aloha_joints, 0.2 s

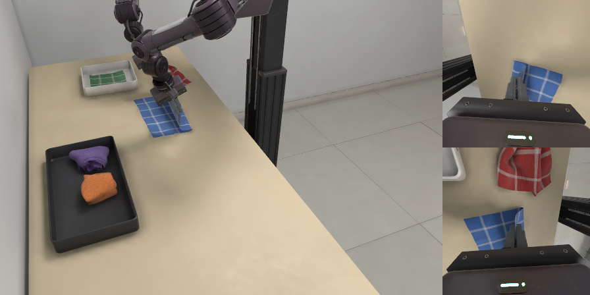R joints 83 29 -117 100 -65 9 71, 336 -105 97, -35 6 -94, -94 1 35, 2. L joints 79 47 -111 103 -68 7 56, 336 184 98, -34 -14 -93, 94 0 -35, 2. Torso joints 847. Base. Camera 634 1334 803, -30 -74 -60, -93 37 0
[1.372, 0.814, -1.936, 1.798, -1.188, 0.121, 0.977, 0.02, 1.450, 0.505, -2.037, 1.746, -1.133, 0.159, 1.234, 0.02, 0.847, 0.000, 0.000, 0.000]

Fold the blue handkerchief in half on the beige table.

[1.353, 0.730, -1.936, 1.650, -1.208, 0.201, 0.931, 0.03, 1.429, 0.449, -2.047, 1.601, -1.151, 0.249, 1.157, 0.03, 0.847, 0.000, 0.000, 0.000]
